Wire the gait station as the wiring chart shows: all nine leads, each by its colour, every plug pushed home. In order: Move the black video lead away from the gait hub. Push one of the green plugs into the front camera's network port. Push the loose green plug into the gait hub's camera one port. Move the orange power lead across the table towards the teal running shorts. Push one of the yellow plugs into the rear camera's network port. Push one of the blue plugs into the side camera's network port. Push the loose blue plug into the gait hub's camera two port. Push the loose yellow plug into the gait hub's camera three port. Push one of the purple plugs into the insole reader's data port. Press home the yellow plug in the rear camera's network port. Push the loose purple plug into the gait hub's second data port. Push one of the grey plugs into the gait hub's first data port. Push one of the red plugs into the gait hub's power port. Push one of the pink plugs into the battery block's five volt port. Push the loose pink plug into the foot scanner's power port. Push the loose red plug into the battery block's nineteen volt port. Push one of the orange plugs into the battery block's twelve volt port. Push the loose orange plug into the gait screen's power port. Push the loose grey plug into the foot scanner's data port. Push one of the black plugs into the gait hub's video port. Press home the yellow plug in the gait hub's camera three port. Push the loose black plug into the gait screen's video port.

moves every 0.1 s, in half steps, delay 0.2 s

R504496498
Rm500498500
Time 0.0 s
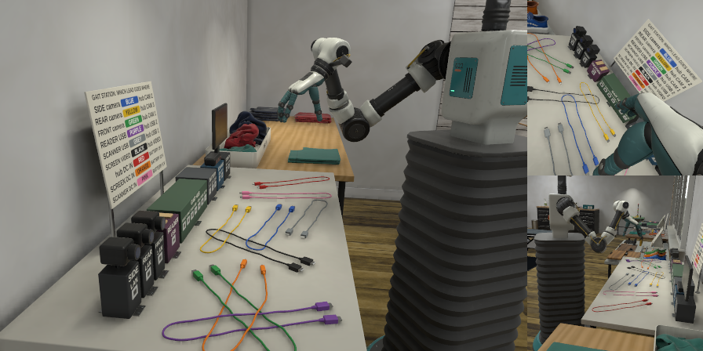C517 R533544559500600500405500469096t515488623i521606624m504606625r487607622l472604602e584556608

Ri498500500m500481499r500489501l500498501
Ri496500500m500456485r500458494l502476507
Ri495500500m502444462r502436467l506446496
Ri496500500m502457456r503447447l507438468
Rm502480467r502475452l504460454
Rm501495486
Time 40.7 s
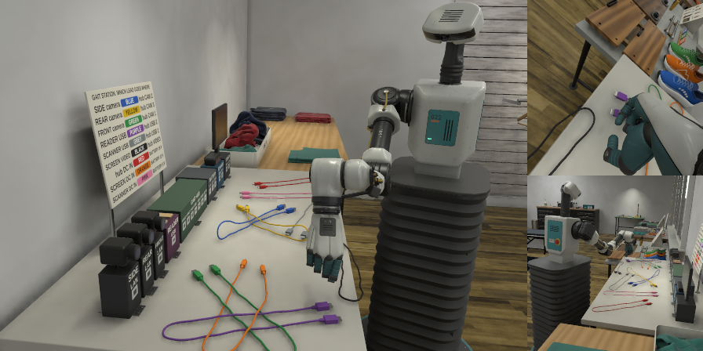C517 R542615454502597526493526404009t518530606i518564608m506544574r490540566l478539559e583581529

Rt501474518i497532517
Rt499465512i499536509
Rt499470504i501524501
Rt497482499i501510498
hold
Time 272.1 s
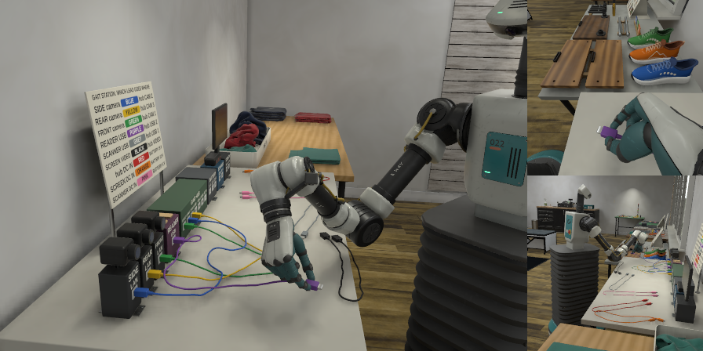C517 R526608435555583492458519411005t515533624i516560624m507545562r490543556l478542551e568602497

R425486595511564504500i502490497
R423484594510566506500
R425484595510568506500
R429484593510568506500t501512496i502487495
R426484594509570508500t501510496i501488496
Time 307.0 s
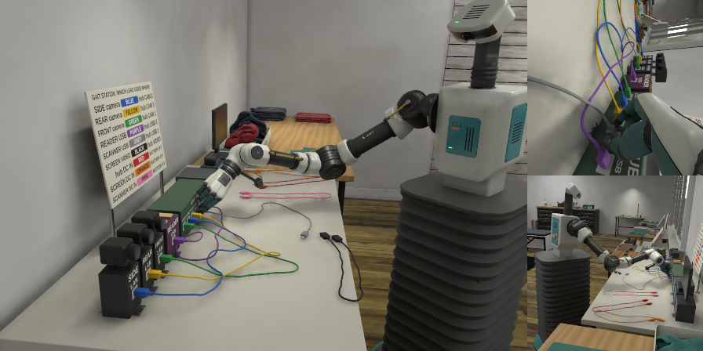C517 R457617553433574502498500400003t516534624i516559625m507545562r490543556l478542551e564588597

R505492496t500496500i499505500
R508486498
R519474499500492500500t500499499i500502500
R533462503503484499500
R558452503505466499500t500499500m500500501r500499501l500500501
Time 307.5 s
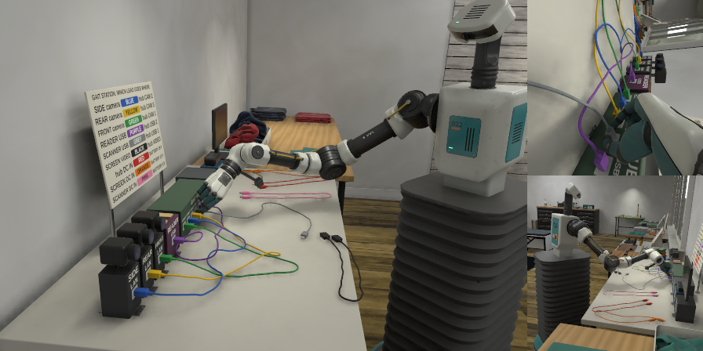C517 R457616552433574501498500400011t516528624i515564625m507545562r490543556l478542551e564588597

R578454501507452499500i500501500m500499505r500498504l500498504
R585470500508452498500t499499501m500499504r500497505l500499503
R576494500507466495500m500499507r500499506l501498505
R548502500505482496500l500500503
Rr500500502l500500503
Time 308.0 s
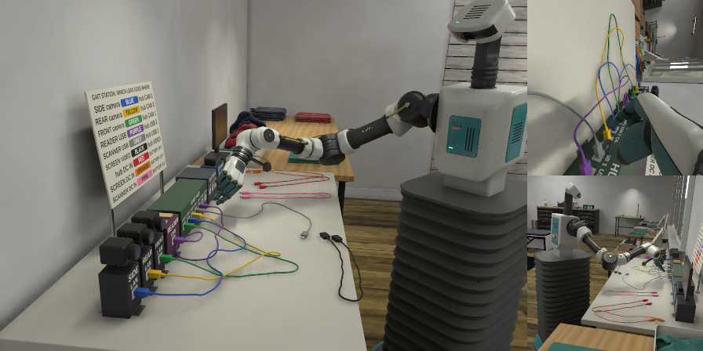C517 R474607552436575484531506405012t516527624i515565625m507544566r490540560l478541554e567577617

Rm500500502r500500502l500500502
Rm500500502r500500502
R503496499m500500502r500500502
Rm500500502r500500502l501500501 B498497497
Rm500500502 B494492493
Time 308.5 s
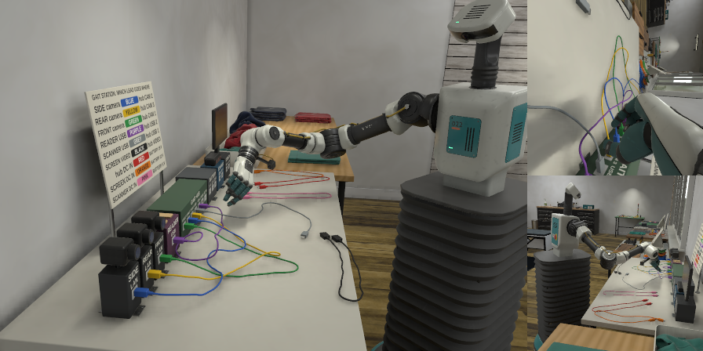C517 R478608552438576482535507407012t515527625i515566625m507543571r490540564l478540558e568575618

B489486487
Rl500499501 B484481482
B480476478
B477472475
B475469472
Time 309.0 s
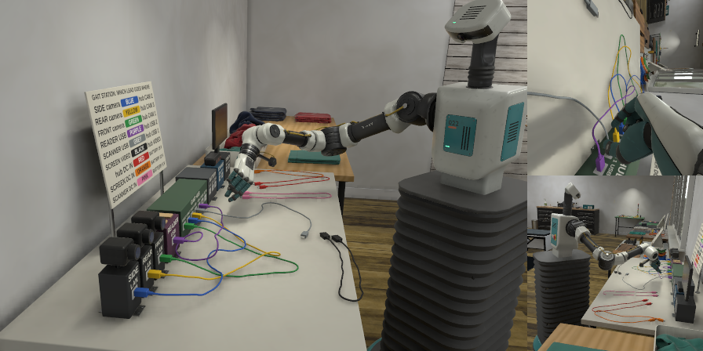C517 R478608565438577484532507405012t515527625i515566625m507543574r490540566l479540559e571575629

B473467470
B473467470
B473467470
B474468471
B476471473
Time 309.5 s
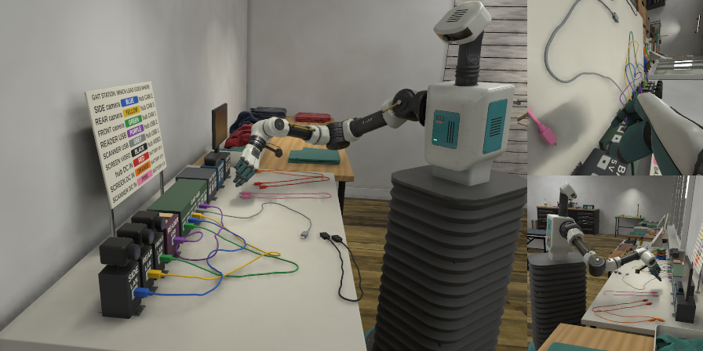C517 R483608604436577491522506403012t515527625i515566625m507543574r490540566l478539559e581575658

B479474476
B482478480
B486483484
B491489490
B496495495
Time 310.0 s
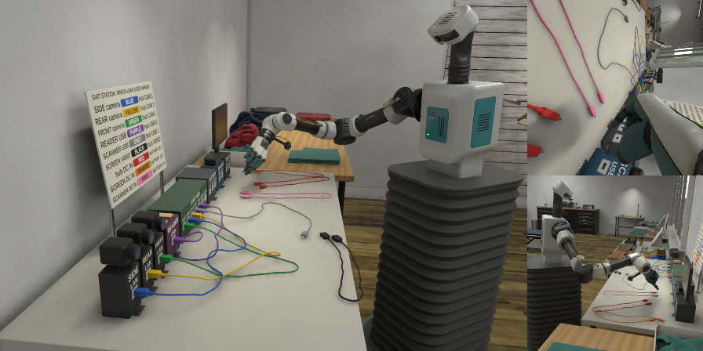C517 R491608642436576497512506401012t515527625i515565625m507543574r490540566l478539559e594575687

hold
hold
hold
hold
hold
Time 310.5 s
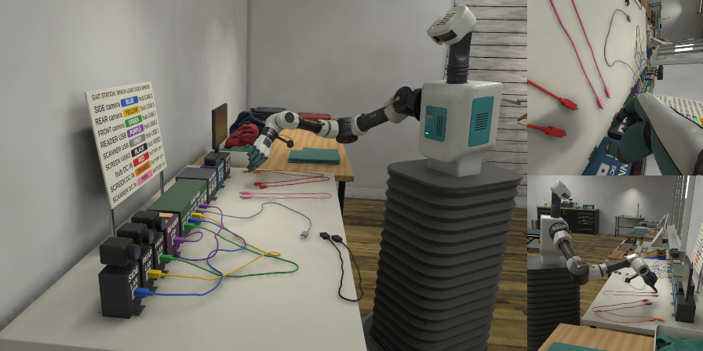C517 R492608646436576498511507401012t515527625i515565625m507543574r490540566l478539559e595575689

hold
hold
R527502497499488497500
R553510496498476496500
R560522500493466501500
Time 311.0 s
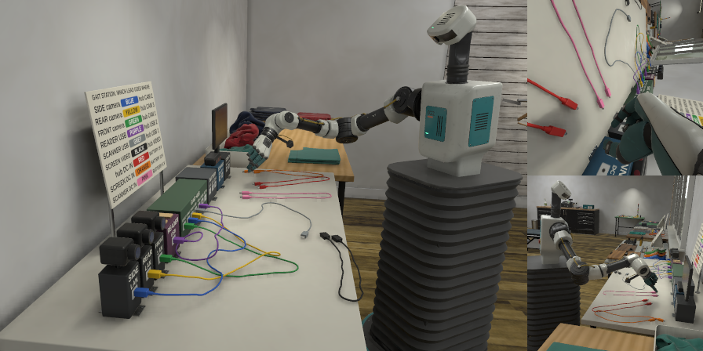C517 R492608647436576498511506401012t515527625i515565625m507543574r490540566l478539559e595575689

R554530503489460503500
R538540506489468503500
R523540504494482503500
R512528500496492502500
hold
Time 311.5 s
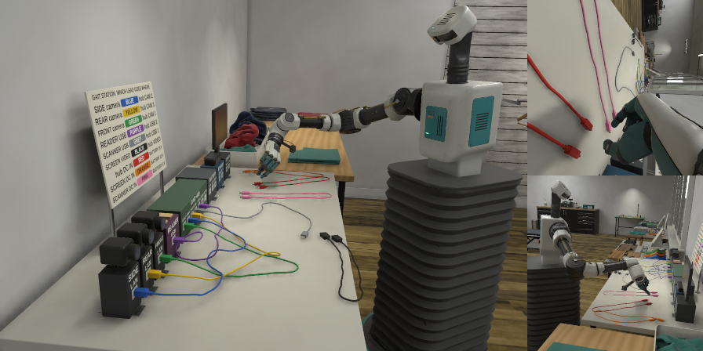C517 R504617646439575475538501408012t515527625i515565625m507543574r490540566l478539559e600569696

hold
hold
R507504499500498500500
R512512500500496500500
R512520500500496500500
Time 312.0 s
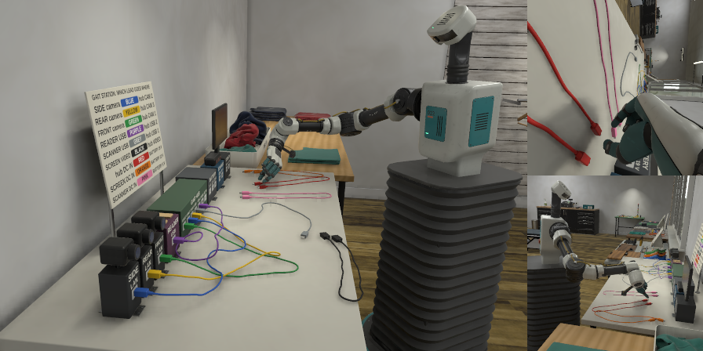C517 R505619646439574473540500409012t515527625i515565625m507543574r490540566l478539559e600569695

R510522499500496500500
R507520499
R503516499
R503508499
hold
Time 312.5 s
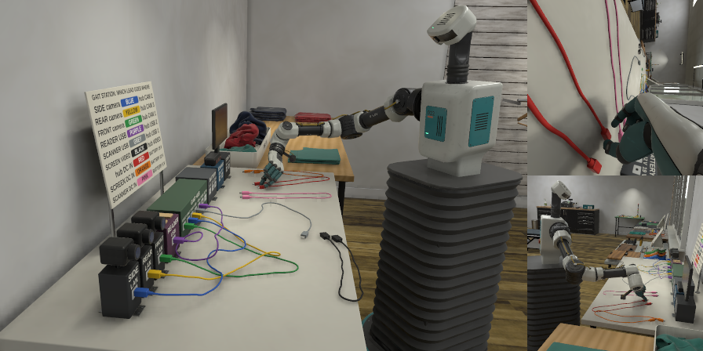C517 R507625647440574471543500410012t515527625i515565625m507543574r490540566l478539559e600573694

hold
hold
Rt501506500i500496500
R501498498
Rt500506500i500496500
Rt500505500i500496500
